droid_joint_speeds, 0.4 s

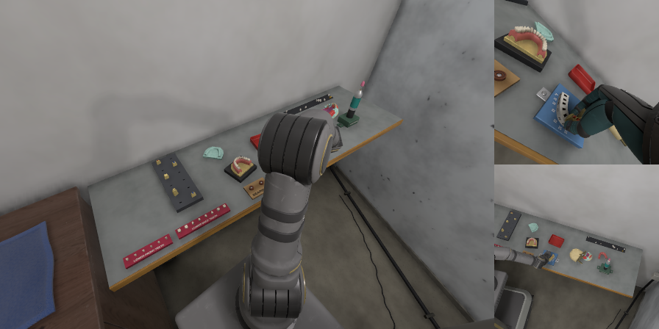R joints 41 19 -28 113 63 43 -98, 319 -348 37, 2 0 -100, 97 -24 2, 6, tips 13 26 104, 13 51 106, 6 37 53. Torso joints 456. Base. Head -39 48. Camera 1 108 608, 52 -43 -74, -63 -78 0

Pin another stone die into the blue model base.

[0.00, 0.00, 0.00, 0.00, 0.00, 0.00, -0.01, 0.85, 0.000, -0.006, 0.000, -0.003, 0.015, 0.001, 0.000, -0.003, 0.015, 0.000, 0.000, 0.000, 0.000, 0.00, 0.00]
